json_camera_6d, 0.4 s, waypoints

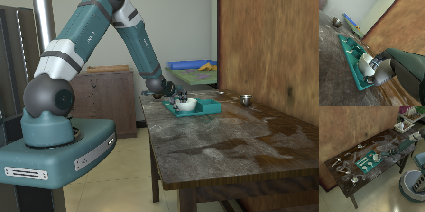R 91 -5 1210, 31 76 57, 48 -64 60, 34, tips 15 22 125, 21 71 125, 4 71 125. Base. Camera 315, -5 -97 -22
{"arm": {"position": [0.091, -0.005, 1.210], "rotation": [-0.823, -0.091, 0.560, 0.478, -0.644, 0.598], "gripper": 0.034, "thumb": [0.015, 0.022, 0.125], "index": [0.021, 0.071, 0.125], "middle": [0.004, 0.071, 0.125]}, "base": [0.000, 0.000, 0.000]}

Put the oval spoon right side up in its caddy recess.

{"arm": {"position": [0.088, -0.040, 1.190], "rotation": [-0.824, -0.091, 0.560, 0.478, -0.644, 0.598], "gripper": 0.034, "thumb": [0.015, 0.022, 0.124], "index": [0.021, 0.072, 0.125], "middle": [0.004, 0.072, 0.125]}, "base": [0.000, 0.000, 0.000]}
